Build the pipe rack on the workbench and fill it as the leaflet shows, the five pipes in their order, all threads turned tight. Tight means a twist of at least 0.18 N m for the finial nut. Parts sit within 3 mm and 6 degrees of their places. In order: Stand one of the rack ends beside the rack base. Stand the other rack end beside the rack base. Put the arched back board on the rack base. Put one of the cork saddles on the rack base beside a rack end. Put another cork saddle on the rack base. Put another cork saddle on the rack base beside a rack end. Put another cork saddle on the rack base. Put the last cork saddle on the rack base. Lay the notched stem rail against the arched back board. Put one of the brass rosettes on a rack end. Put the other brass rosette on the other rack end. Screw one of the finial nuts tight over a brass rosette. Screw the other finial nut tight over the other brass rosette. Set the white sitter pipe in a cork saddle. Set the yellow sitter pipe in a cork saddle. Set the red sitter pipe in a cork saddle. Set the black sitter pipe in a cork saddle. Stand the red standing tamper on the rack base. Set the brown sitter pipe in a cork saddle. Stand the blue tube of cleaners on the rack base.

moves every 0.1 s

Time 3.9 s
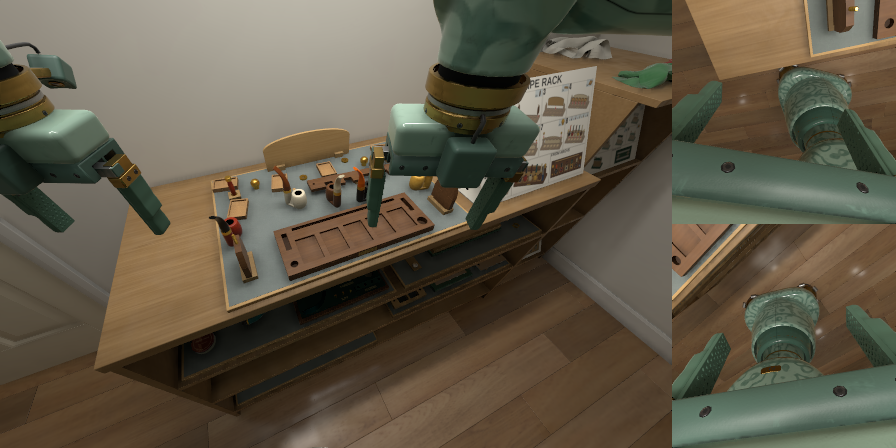C547 R523550298500600500600500497110e594501282 L430551296499600499600501496110e372500254

hold
B501499501
B503497503
B506494507
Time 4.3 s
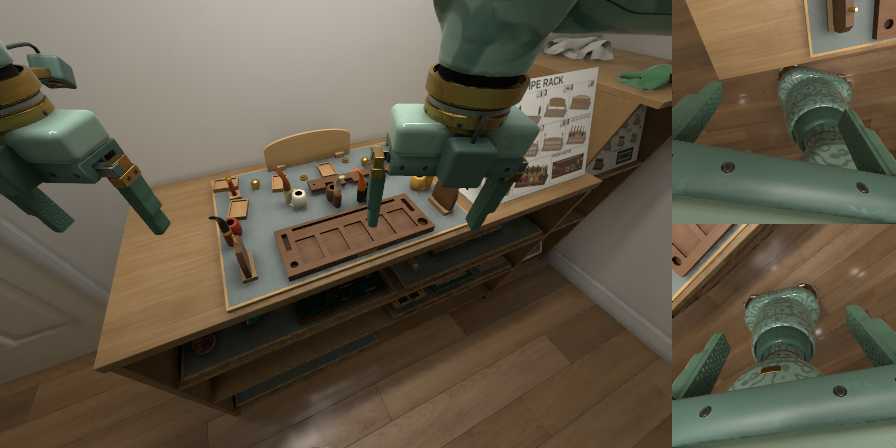C547 R523550298500600500600500497110e594501282 L430551296499600499600501496110e372500254

R501500500 L501500500 B508491510
B511488513
B514485516
B516482519
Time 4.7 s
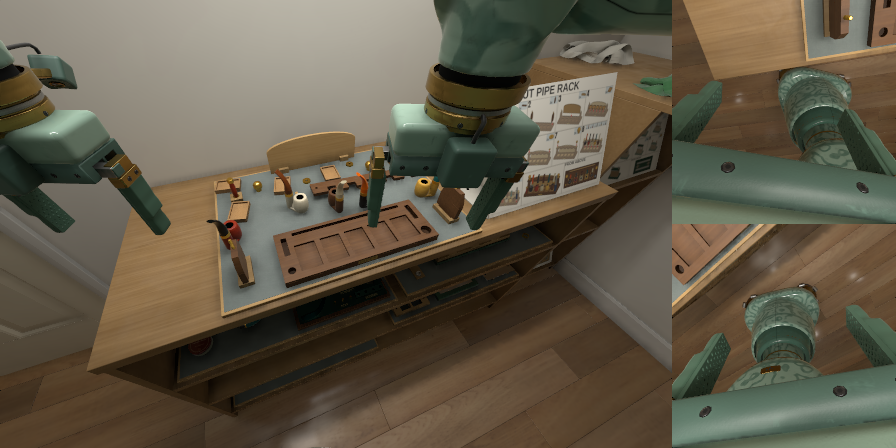C547 R523550298500600500600500497110e593501281 L430551296499600499600501496110e371500254

B519480522
B521478524
B522477526
B524475528
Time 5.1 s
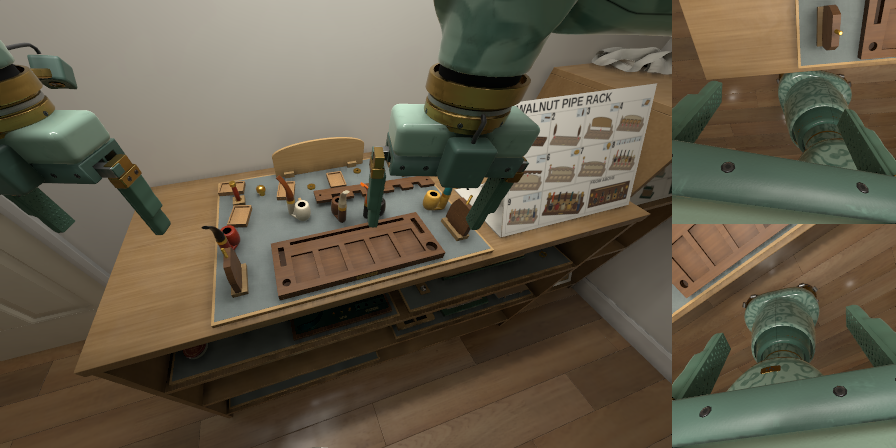C547 R523550298500600499600500497110e593501280 L430551296499600499600501496110e371500254

B525473529
B526473530
B527473531
B527472531
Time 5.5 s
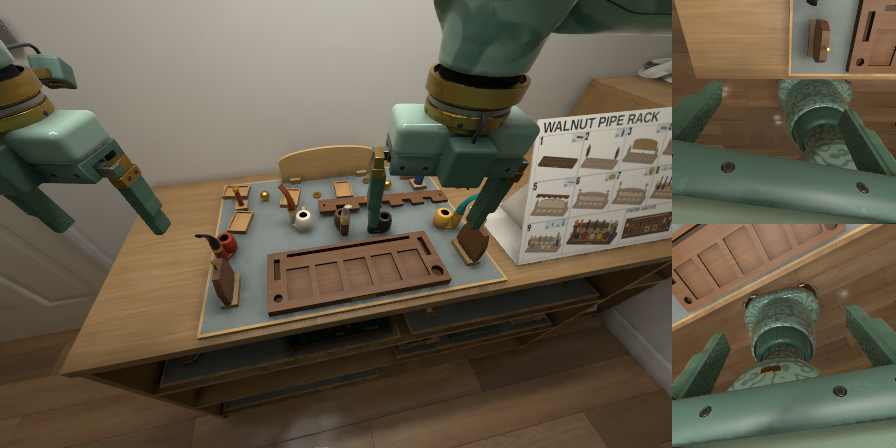C547 R523550298500600499600500497110e593501279 L430551296499600499600501496110e371500254

B526472531
B526473530
B526473530
B524474528
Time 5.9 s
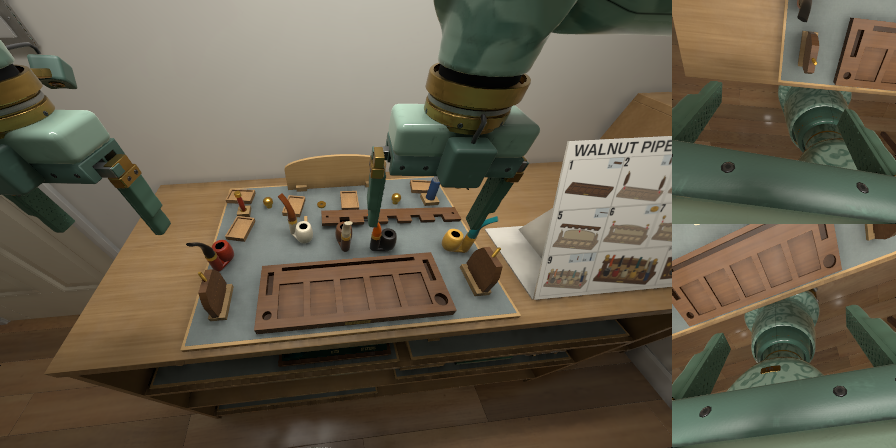C547 R523550298500600499600500497110e593501280 L430551296499600499600501496110e371500254

B523475527
L500499499 B521478524
B519480522
B517482520
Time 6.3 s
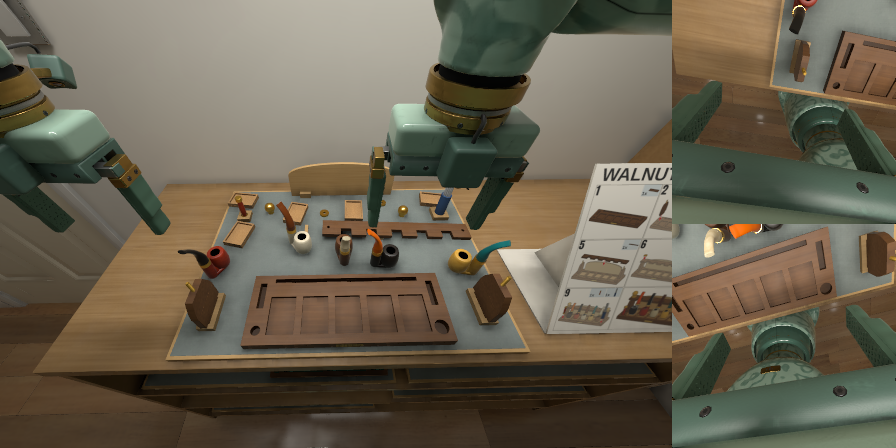C547 R523550298500600499600500497110e594501282 L430551296499600499600501496110e372500254

B515484518
B512487515
B510489511
B507493508
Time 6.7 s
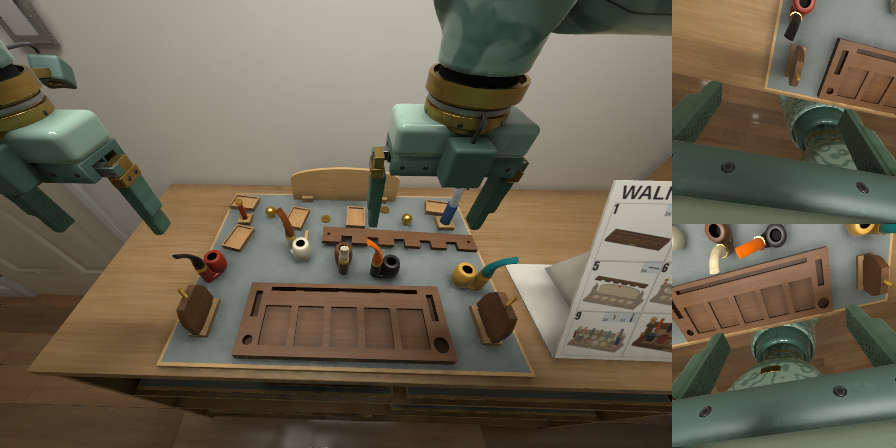C547 R523550298500600499600500497110e593501281 L430551296499600499600501496110e372500254

B504496505
hold
hold
hold
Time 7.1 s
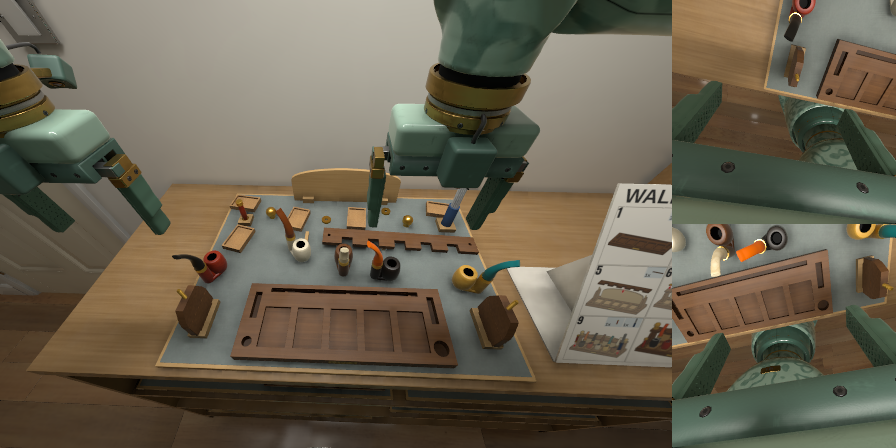C547 R523550298500600499600500497110e594501282 L430551296499600499600501496110e372500254

hold
hold
R500503500e500504502 L500503500e499506502
R500511501e501513505 L500511500e498517506
R500520501499500500500e501521508 L500520501499500500500e496527509
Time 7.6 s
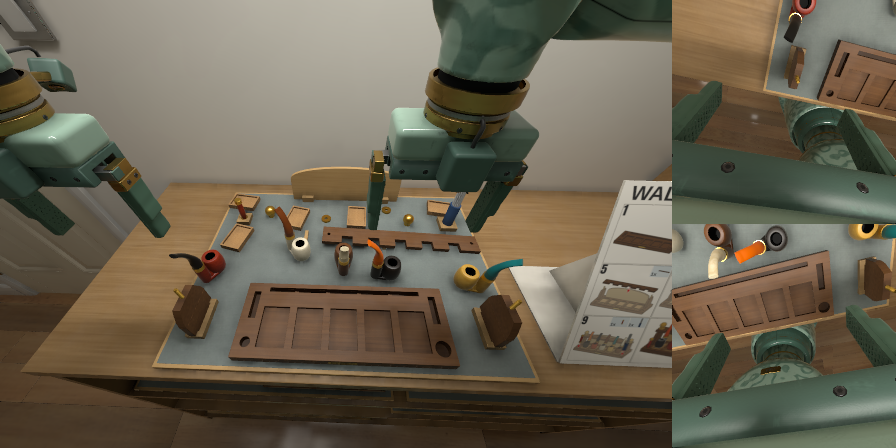C547 R523551297500600499600500497110e594500282 L430552295499600499600501496110e371500254

R500524501e502524509 L500524502e496531510
R500522500e502524509 L500523500e495532509
R500518498e502521508 L500519498e496529507
R500511498501500500500e501516506 L500511497501500500500e497525505
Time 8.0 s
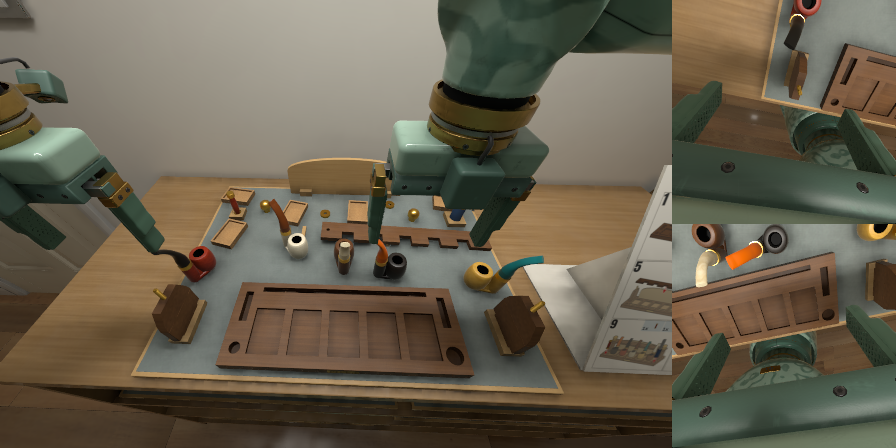C547 R523551292500600499600500497110e594501281 L430553291499600499600501496110e369505253

R500503498 L500503498e498515503
Le499505501
L500498498
hold
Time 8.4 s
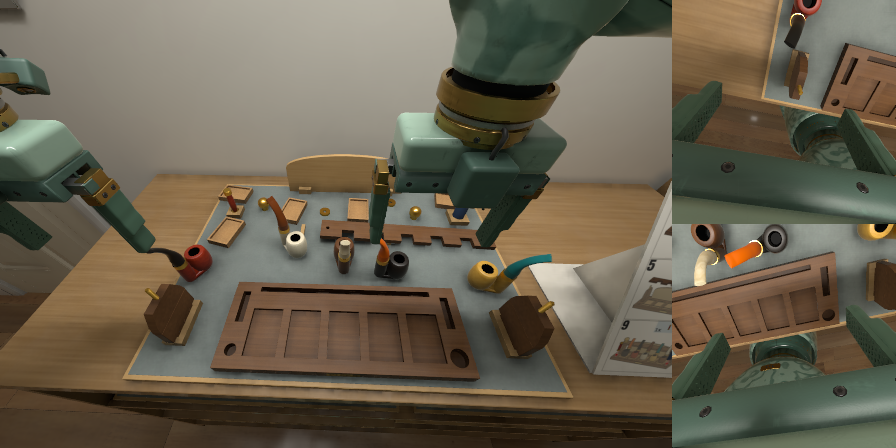C547 R523549290500600500600500497110e594501281 L430550289499600500600501496110e369507253

hold
R512504496499500500460 L504509497498500500460
R526507492498500500460 L508517494496500500460
R537510489497500500460 L512524491493500500460
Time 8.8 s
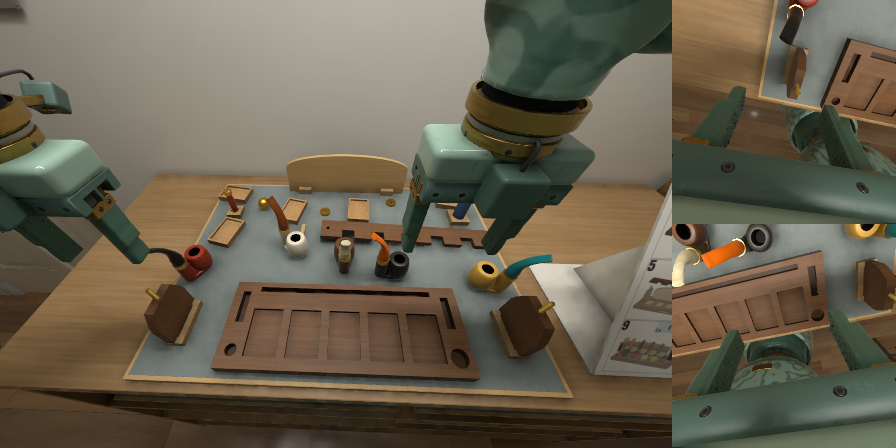C547 R530551288500600498600500497070e600503278 L432556288499600495600501496070e369507254

R543512488496500500460 L513528490491500500466
R546513487495500500466 L511525491493500500500
R547513486495500500500 L508518493496500500500
R546514486495500500500 L505509496
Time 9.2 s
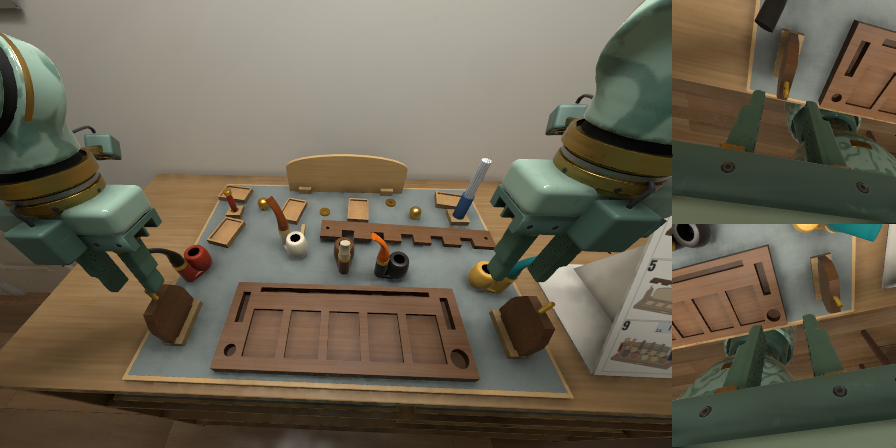C547 R550557283499600491600501497036e616510265 L436565284499599486600501496036e371509260

R544515487495500499500 L502503498
R534517490496500499500
R522516493
R511510496499500499500
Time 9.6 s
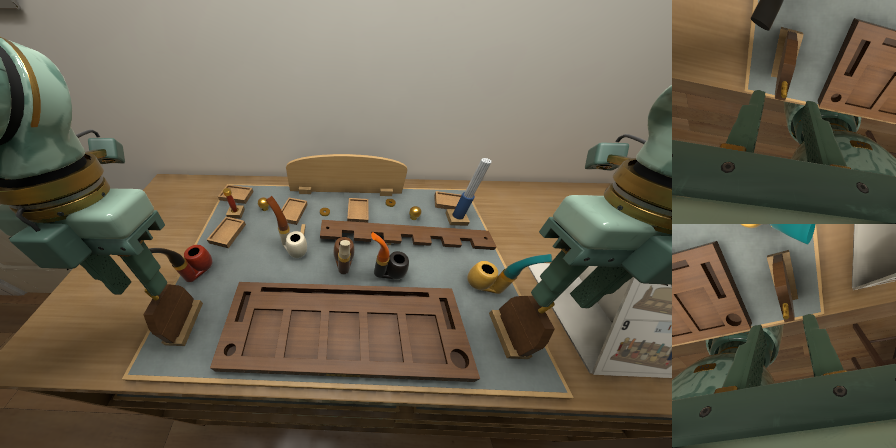C547 R563564279499599486600501497036e626518252 L436566284499599486600500496036e371509260

hold
R500500500
hold
R500501500 L500501500
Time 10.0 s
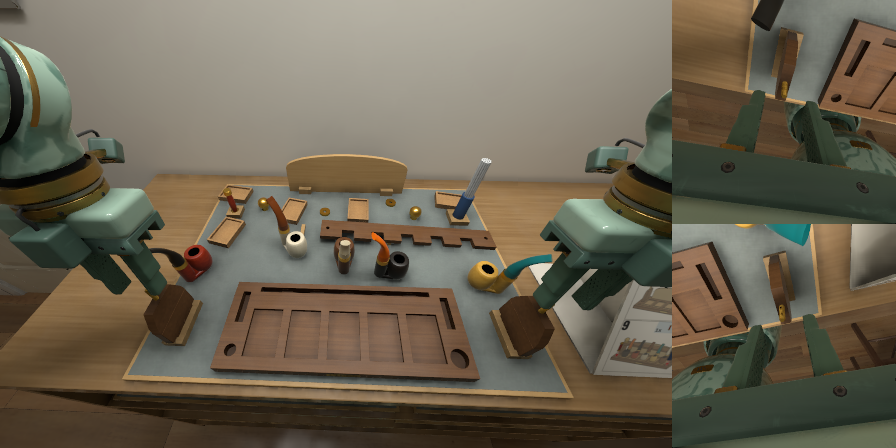C547 R563565279499599486600500497036e627518252 L436566284499599486600500496036e371509260

R500506500 L499506500
R500513501 L499513500
R500520501 L499520500
R500525499 L500525500
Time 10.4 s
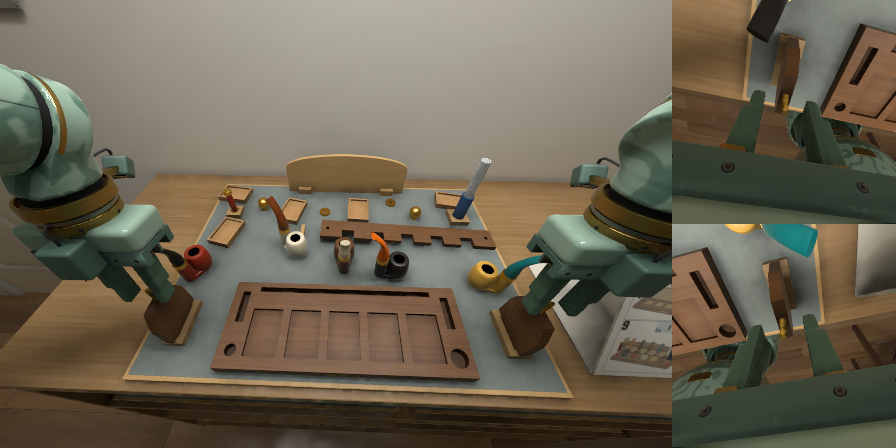C547 R563572279500599486600500497036e627520252 L436573284499599486600500496036e371512261

R500526499 L500527499
R500525499 L500525499
R500520499 L500520499500500500500
R500514500 L500513499
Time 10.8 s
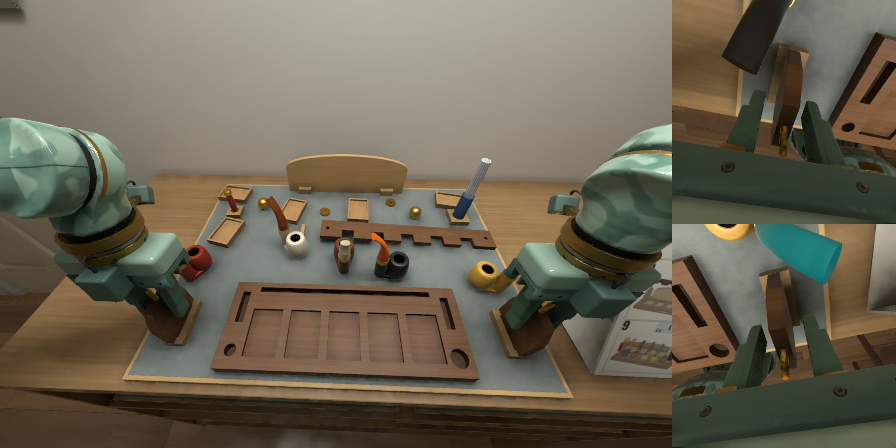C547 R563581279500599486600500497036e627525253 L436582284499599485600500496036e371517264

R500506500 L500506500
hold
hold
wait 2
R500500500500500501464 L500500499500500500464
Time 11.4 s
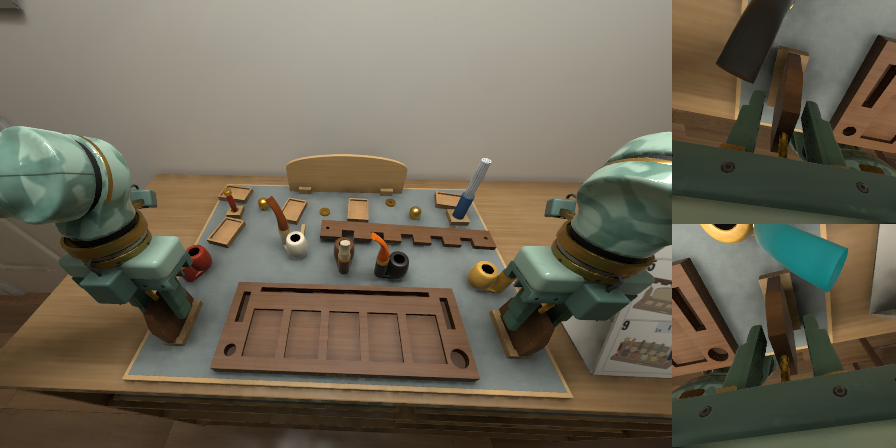C547 R563583279499599486600500497036e627526253 L436584284499599486600500496036e371518264

hold
hold
hold
R500499499 L500498500
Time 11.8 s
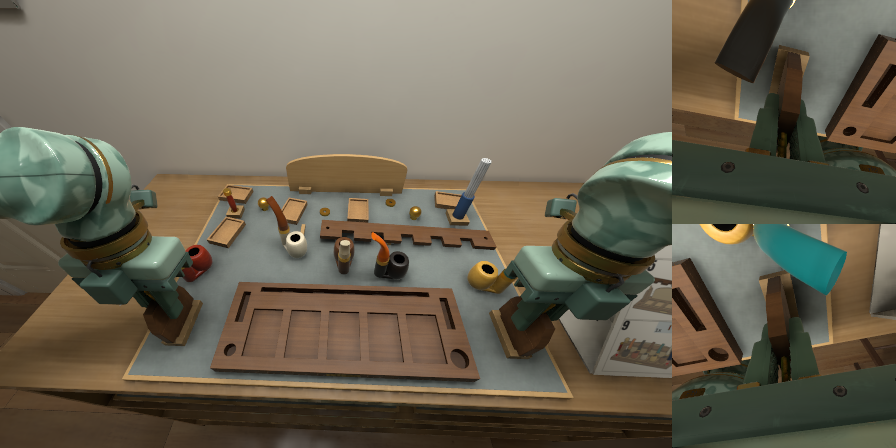C547 R563583280499599486600501497012e628526252 L436584284499599485600500496012e371518264

R500495499 L500494500
R499490500 L500490500
R497487500 L502488500
R493485502 L507486501
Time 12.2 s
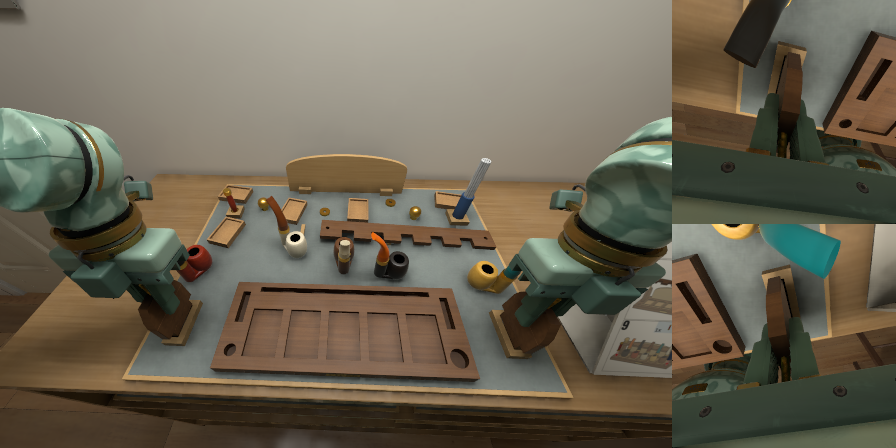C547 R563579280499599486600501497012e627524253 L436580284499599485600500496012e371516264

R481480506500501500500e487484519 L520480504
R468477509 L534477506
R460484512 L542484508
R458495512 L543494509
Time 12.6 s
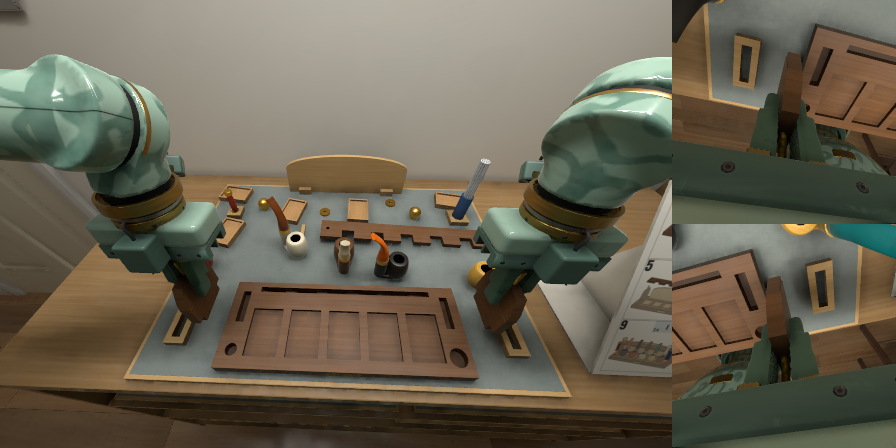C547 R548572284500599486600500496012e619518266 L452573287498599485600501496012e382507274

R467506509 L533506507
R479513505 L521514503
R490511502 L510511501
L503504500500501499500
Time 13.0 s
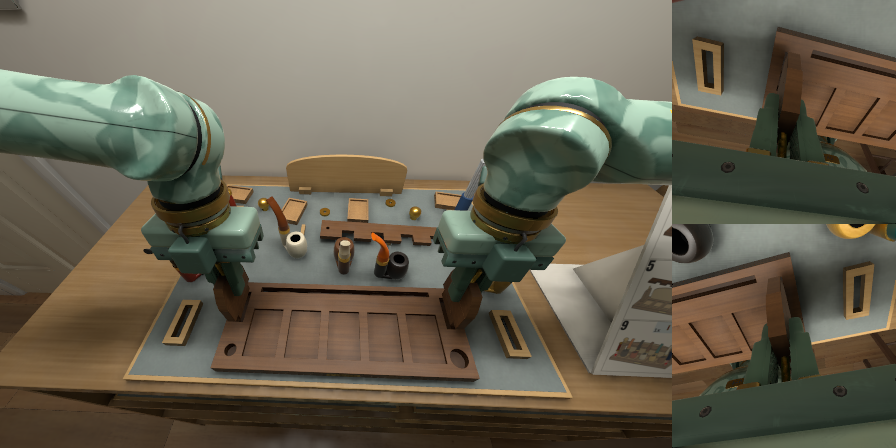C547 R541576286499599485600500496012e611519275 L460577289499599485600501496012e391507282

hold
hold
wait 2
R500501499 L499501500
R500503499500499500500 L499503500500499500500
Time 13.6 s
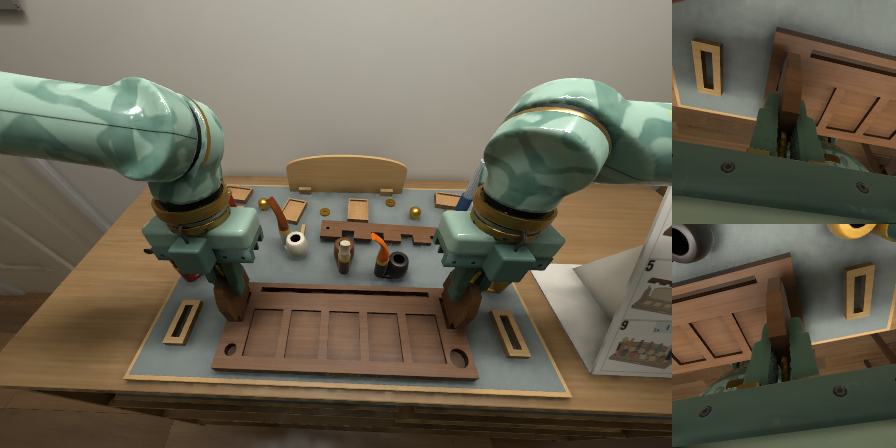C547 R541576286499599486600500496012e611519275 L460577289499599485600500495012e391507282

R500505499 L499505499
R500506499 L500506499
R500507499 L500506499501500500500
R500507499 L500507500
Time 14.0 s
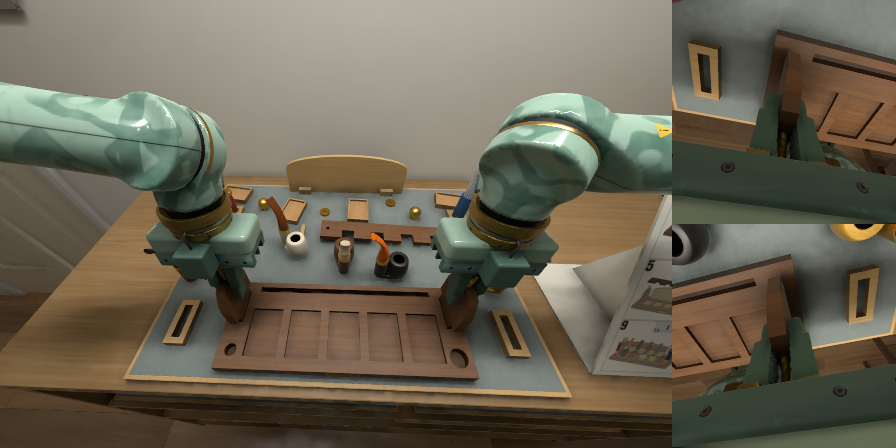C547 R541579286499599486600501497012e611521275 L459580289499599486600500496012e391509283

R500506499 L500507499
R500506500 L500506499
R500506500 L500505499
R500504500 L500504500
